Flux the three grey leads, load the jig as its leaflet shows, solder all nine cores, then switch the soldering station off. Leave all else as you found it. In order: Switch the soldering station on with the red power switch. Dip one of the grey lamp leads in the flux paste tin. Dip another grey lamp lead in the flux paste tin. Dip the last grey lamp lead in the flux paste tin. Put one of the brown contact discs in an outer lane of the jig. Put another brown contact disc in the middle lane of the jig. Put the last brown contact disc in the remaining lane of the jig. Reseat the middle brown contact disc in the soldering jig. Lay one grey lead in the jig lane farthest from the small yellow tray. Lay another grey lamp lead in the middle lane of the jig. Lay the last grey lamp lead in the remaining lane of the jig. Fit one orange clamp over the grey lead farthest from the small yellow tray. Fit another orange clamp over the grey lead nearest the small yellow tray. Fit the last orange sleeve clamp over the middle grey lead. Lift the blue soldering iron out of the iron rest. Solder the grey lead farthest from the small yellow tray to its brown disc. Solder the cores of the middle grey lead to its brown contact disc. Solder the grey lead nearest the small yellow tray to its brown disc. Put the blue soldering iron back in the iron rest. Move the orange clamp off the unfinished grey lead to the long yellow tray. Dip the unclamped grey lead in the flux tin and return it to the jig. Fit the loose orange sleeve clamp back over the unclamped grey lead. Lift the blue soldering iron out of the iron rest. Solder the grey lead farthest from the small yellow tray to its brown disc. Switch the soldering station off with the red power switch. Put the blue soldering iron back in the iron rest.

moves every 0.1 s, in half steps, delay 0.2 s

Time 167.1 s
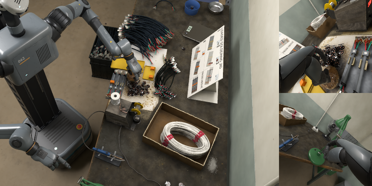C557 R420843368523597487585474454000t535577594i530610620m506540564r487537560e300811400 L512881526500600501433500574011t517473608i526434609m506456574r487460566e429807599

L551500511499536502500e568466477
L551500511499536502500e552496472
L550500509498538499500e542524467
L550500509498538499500
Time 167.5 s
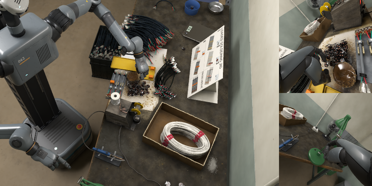C557 R420843368523597487585474454000t535577594i530610620m506540564r487537560e300811400 L525881529500600501457499590011t517473608i526434609m506456574r487460566e449796595

L548502508499538502500
L548502508500536500500
L546500508500534500500
L536500507500528500500
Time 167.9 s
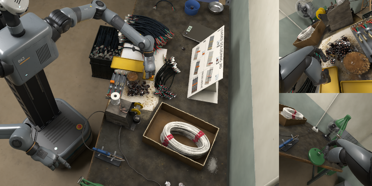C557 R420843368523597487585474454000t535577594i530610620m506540564r487537560e300811400 L536882531500600500483500599011t517473608i526434609m506456574r487460566e457803585

L524500503500520500500
hold
hold
L499500502
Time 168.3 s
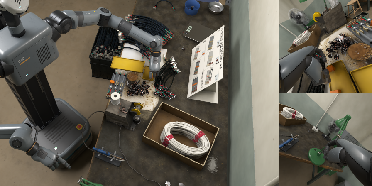C557 R420843368523597487585474454000t535577594i530610620m506540564r487537560e300811400 L542882531500600499499501600011t517473608i526434609m506456574r487460566e464806577

hold
hold
L502518501
L501534502502498501500
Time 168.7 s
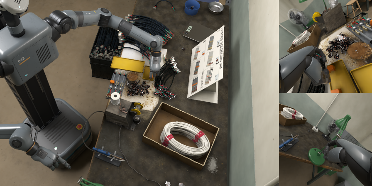C557 R420843368523597487585474454000t535577594i530610620m506540564r487537560e300811400 L542882532500600500498500600011t517473608i526434609m506456574r487460566e464806577

L499536502
L500524500
L498512499
L500504500
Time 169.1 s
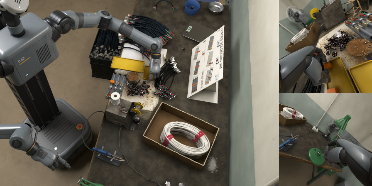C557 R420843368523597487585474454000t535577594i530610620m506540564r487537560e300811400 L542888532500600500497500600011t517473608i526434609m506456574r487460566e464809574

L500500500
hold
Lt500498500i500503500
Lt500496500i500505500
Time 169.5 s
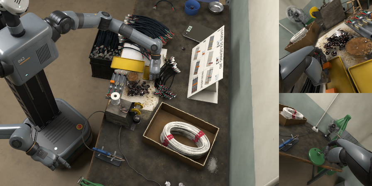C557 R420843368523597487585474454000t535577594i530610620m506540564r487537560e300811400 L542889532500600500497500600011t517473608i526434609m506456574r487460566e464810574

Li500505500
Lt500497500i500505500
Li499505500
Lt500500499i500502499
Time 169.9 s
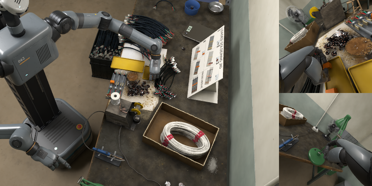C557 R420843368523597487585474454000t535577594i530610620m506540564r487537560e300811400 L542888532500600500497500600006t517470608i525439609m506456574r487460566e464810574

Lt501497497i500504497m500500497r500500497
Lt501494496i499505496
L500498500m500500497r500500497
L500480500t501492498i499507497m500500497r500500497
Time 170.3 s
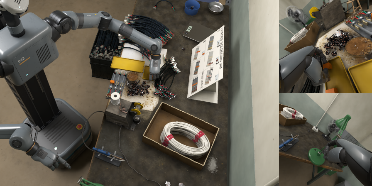C557 R420843368523597487585474454000t535577594i530610620m506540564r487537560e300811400 L542889532500600500497500600005t517470607i525441608m506456572r487460564e464810574

L498460499t501493498m500500497r500500497
L479444494m500500497r500500497
L457440485i499508496m500500497r500500497e472452558
L430458476500502500500
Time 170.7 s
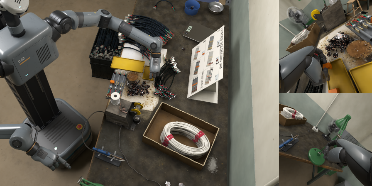C557 R420843368523597487585474454000t535577594i530610620m506540564r487537560e300811400 L540881531500600501497499600004t517469607i525440609m506456569r487460561e462806579

L414480467m500500497r500499498
L408494466498502499500
L408498466
L408500466499502502500m500499498r500499499
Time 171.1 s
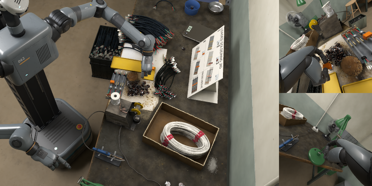C557 R420843368523597488585474454000t535577594i530610620m506540564r487537560e300811400 L523876525501600501499499600004t517469607i525441609m506456565r487459558e454797591

L409500464499504502500
L411506464e477474520
L416512468e483476516
L438522477500502500500
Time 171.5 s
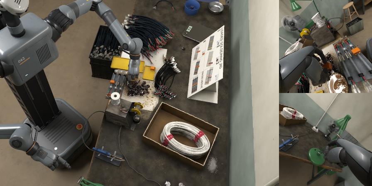C557 R420843368523597487585474454000t535577594i530610620m506540564r487537560e300811400 L503876518500600501501499600005t517469607i525441609m506455563r487458557e448791597

L465528485
L487520494
L496508499498500501500
hold
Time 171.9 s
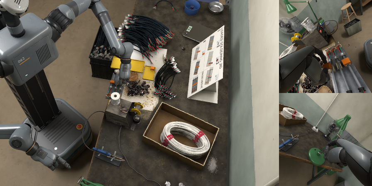C557 R420843368523597487585474454000t535577594i530610620m506540564r487537560e300811400 L494881514500600501502499600005t517469607i525441609m506455563r487458557e446790598

L500500500500500500500
hold
hold
hold
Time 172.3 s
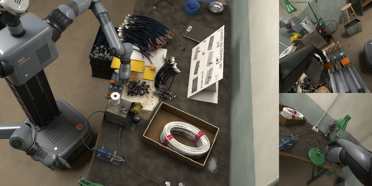C557 R420843368523597487585474454000t535577594i530610620m506540564r487537560e300811400 L494881514500600500501500600005t517469607i525441609m506455563r487458557e446791598

L499504504494494500500t502488495i499513492m500501501
L499510504489490501500t503481491i498518487
L499518504489492501500t504480491i499519487
L499520502493496502500t504479490i499520486
L500518500m500499499r500499499
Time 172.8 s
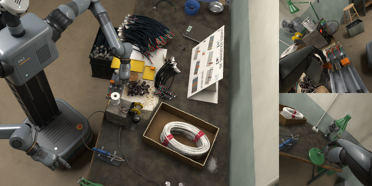C557 R420843368523597487585474454000t535577594i530610620m506540564r487537560e300811400 L494883515500600495497505600004t517469607i525441609m506456564r487458557e443794599

L502514499
L500514500
L498516499
L500520500
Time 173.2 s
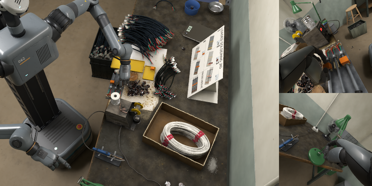C557 R420843368523597487585474454000t535577594i530610620m506540564r487537560e300811400 L494886515499600493496507600004t517469607i525441609m506455563r486457556e443797598

L498526501
hold
hold
hold
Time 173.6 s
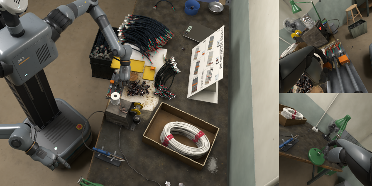C557 R419843368523597487585474454000t535577594i530610620m506540564r487537560e300811400 L494888514500600493496507600005t517469606i525440609m506455563r486457556e443798597

L499522502
R502500499 Li498520488
hold
L499520504
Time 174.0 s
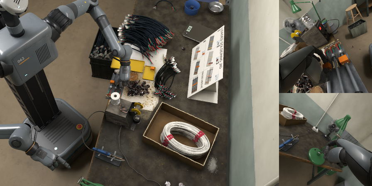C557 R419843368523597487585474454000t535577594i530610620m506540564r487537560e300811400 L494888514499600493496507600005t517470606i525441608m506455563r486457556e443798597

L499508504
R506500502 L499496504
L499494502
hold
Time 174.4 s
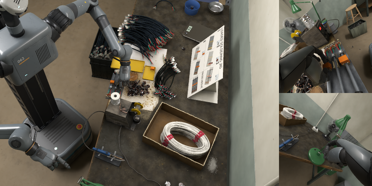C557 R419843368523597487585474454000t535577594i530610620m506540564r487537560e299811400 L494887514499600493496507600005t517469607i525441609m506455563r486457556e443797598

hold
hold
Lt503484492i499516489
Lt501494498i500506497
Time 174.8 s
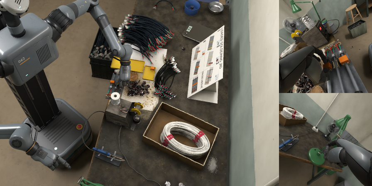C557 R420843368523597487585474454000t535577594i530610620m506540564r487537560e299811400 L494887515499600493496507600004t517468608i525441610m506455563r486457556e443797598

Lt500501500i500499500
Lt500502500
Lt500502500i500498500
L499500502t500503500i500498500
Lt500505500i500494499m500501502r500501502
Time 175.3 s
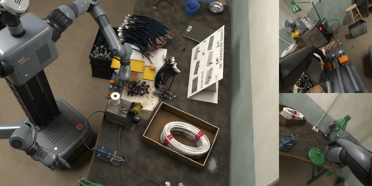C557 R420843368523597487585474454000t535577594i530610620m506540564r487537560e300811400 L494887515499600493496507600006t517470608i525439610m506455563r486457556e443797598

Lt500503500m500501505r500501505
Li500497499m500500506r500501505
Lm500500506r500501505
L500498500t501499500i500501500m500500506r500501505
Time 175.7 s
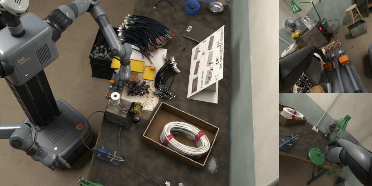C557 R420843368523597487585474454000t535577594i530610620m506540564r487537560e300811400 L494887515499600493496507600013t517474608i526434609m506456567r487458560e443797598

L504482501m500501505r500501504
L510468507r500501503
L536472526
L566484545502500499500e512498493
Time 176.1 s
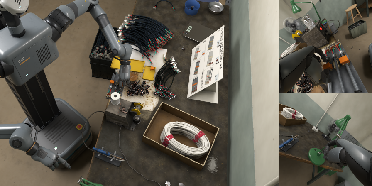C557 R420843368523597487585474454000t535577594i530610620m506540564r487537560e300811400 L495884515499600493496507600011t517473608i526434609m506456574r487459565e443795599

L581494556504500499500
L586500560
L584504559504500501500
L584502559504502499500
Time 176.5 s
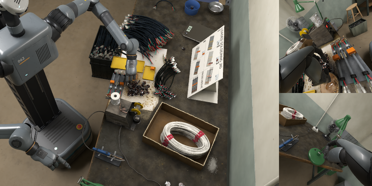C557 R420843368523597487585474454000t535577594i530610620m506540564r487537560e300810400 L508881525500600495496505600011t518473608i526434609m506456574r487460566e446797596

L584502559504502499500
L584502559504500499500
L585502557504500499500
L581502556504500499500
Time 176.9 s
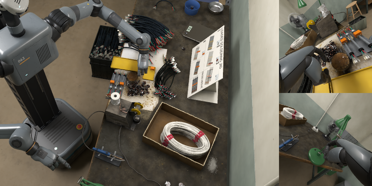C557 R420843368523597487585474454000t535577594i530610620m506540564r487537560e300810400 L525881536499600497497503600011t518473608i526434609m506456574r487460566e451801591

L566502545504500499500
L546502533
L522502517
L506498506
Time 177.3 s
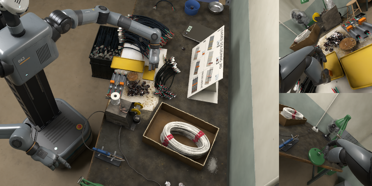C557 R420843368523597487585474454000t535577594i530610620m506540564r487537560e300810400 L543882548500600499497501600011t518473608i526434609m506456574r487460566e464806577

hold
hold
hold
L502518499500506500500
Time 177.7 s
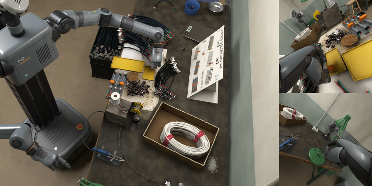C557 R420843368523597487585474454000t535577594i530610620m506540564r487537560e300810400 L545881549500600500497500600011t518473608i526434609m506456574r487460566e464806577

L504534495500510500500
L502536494
L501526498502502501500
L498514499
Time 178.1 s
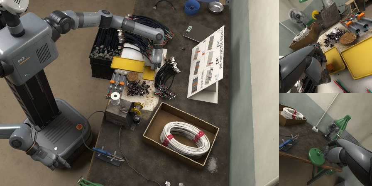C557 R420843368523597487585474454000t535577594i530610620m506540564r487537560e300810400 L545886549500600500501500600011t518473608i526434609m506456574r487460566e467808571

hold
hold
hold
Lt500498500i500503500
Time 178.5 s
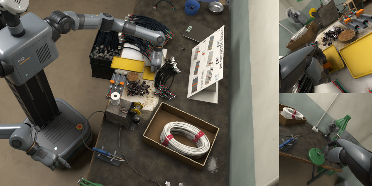C557 R420843368523597487585474454000t535577594i530610620m506540564r487537560e300810400 L545888549500600500502500600011t518473608i526434609m506456574r487460566e467809570

Lt500496500i500505500
Li500505500
Lt500497500i500506500
Lt500502499i500501499
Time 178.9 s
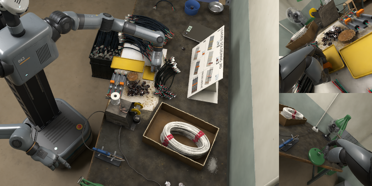C557 R420843368523597487585474454000t535577594i530610620m506540564r487537560e300810400 L545889549500600500501500600007t518471608i525438609m506456574r487460566e467809570

Lt500499499i500503498
Lt501495497i500505496m500500497r500500497
Lt501493497i500506497
L500496500m500500497r500500497
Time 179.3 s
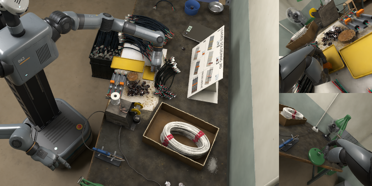C557 R420843368523597487585474454000t535577594i530610620m506540564r487537560e300810400 L545889549500600500501500600005t517470607i525440608m506456574r487460566e467809570

L500478500t501493498i500507497m500500497r500500497
L498458499m500500497r500500497e490476533
L478442489i499508497m500500497r500500497
L451442475m500500497r500500497
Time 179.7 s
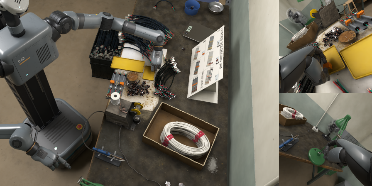C557 R420843368523597487585474454000t535577594i530610620m506540564r487537560e300810400 L545885548500600500501500600004t517469607i525440609m506456570r487460562e467808571

L426460461498500499500
L412482452m500500497r500499498
L408496447
L410500445e456462543
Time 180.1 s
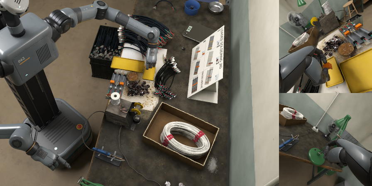C557 R420843368523597487585474454000t535577594i530610620m506540564r487537560e300811400 L533876542500600501501499600004t517469607i525441609m506456567r487460559e458800586

L409500447500498500500m500499498r500499499
L408498447
L408498447
L409500447
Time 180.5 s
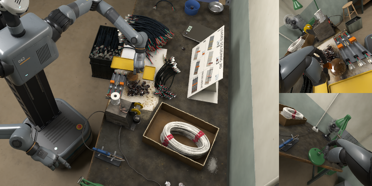C557 R420843368523597487585474454000t535577594i530610620m506540564r487537560e300811400 L511876530500600501500499600005t517469607i525441609m506455564r487458557e447790597

L411504448e486470512
L417510450e493472508
L438522464e497492503
L463530478e500508500
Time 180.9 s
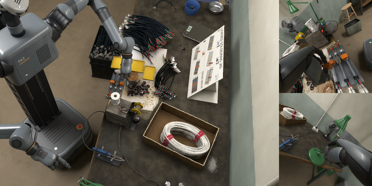C557 R420843368523597487585474454000t535577594i530610620m506540564r487537560e300810400 L492877519500600501501499600005t517469607i525441609m506455563r487458557e444784600

L485520489e503510497
L497508497e502502499
hold
hold
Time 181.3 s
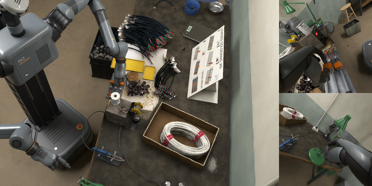C557 R420843368523597487585474454000t535577594i530610620m506540564r487537560e300810400 L487881516500600501501499600005t517469607i525441609m506455563r487458557e444785600

hold
L499506504492498500500t502488495i499512492m500500501
L496514505488496498500t503481491i498518487
L497518503490498499500t503480490i498519486r500499500
L498520501t504479490i499520486
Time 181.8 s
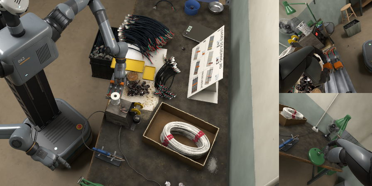C557 R420843368523597488585474454000t535577594i530610620m506540564r487537560e300811400 L486882516500600497500503600004t517469607i525441609m506455564r487458557e442788601

R501500498 L500518500498500499500m500500499
L501514498
L500514500
L498516501
